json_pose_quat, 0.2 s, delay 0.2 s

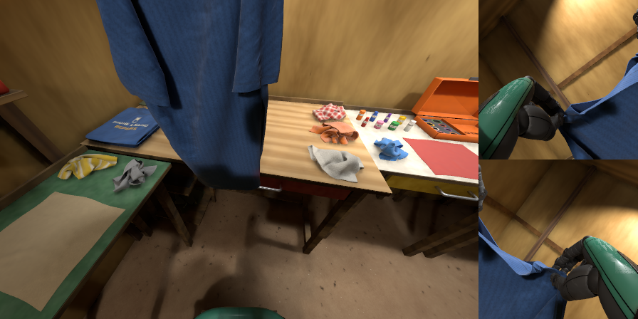R 522 -4 1438, 71 22 -67, 64 19 74, 0, tips 17 46 121, 20 61 126, 3 60 125, -13 55 121, -28 56 109. L 537 200 1433, 71 -21 -68, -64 21 -74, 0, tips 15 -49 120, 17 -56 125, 3 -57 126, -13 -49 121, -28 -51 109. Base. Head 0 34. Camera 152 0 1282, 73 0 -68, 0 -100 0
{"right": {"position": [0.522, -0.004, 1.438], "rotation": [0.239, 0.546, 0.732, 0.330], "gripper": 0.000, "thumb": [0.017, 0.046, 0.121], "index": [0.020, 0.061, 0.126], "middle": [0.003, 0.060, 0.125], "ring": [-0.013, 0.055, 0.121], "little": [-0.028, 0.056, 0.109]}, "left": {"position": [0.537, 0.200, 1.433], "rotation": [0.242, -0.542, 0.738, -0.321], "gripper": 0.000, "thumb": [0.015, -0.049, 0.120], "index": [0.017, -0.056, 0.125], "middle": [0.003, -0.057, 0.126], "ring": [-0.013, -0.049, 0.121], "little": [-0.028, -0.051, 0.109]}, "base": [0.000, 0.000, 0.000], "head": [0.000, 0.602]}

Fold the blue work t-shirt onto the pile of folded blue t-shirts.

{"right": {"position": [0.528, -0.006, 1.375], "rotation": [0.237, 0.575, 0.721, 0.304], "thumb": [0.019, 0.070, 0.108], "index": [0.020, 0.040, 0.118], "middle": [0.004, 0.051, 0.121], "ring": [-0.013, 0.054, 0.121]}, "left": {"position": [0.555, 0.197, 1.370], "rotation": [0.221, -0.534, 0.755, -0.310], "thumb": [0.019, -0.069, 0.109], "index": [0.020, -0.037, 0.117], "middle": [0.004, -0.046, 0.121]}}
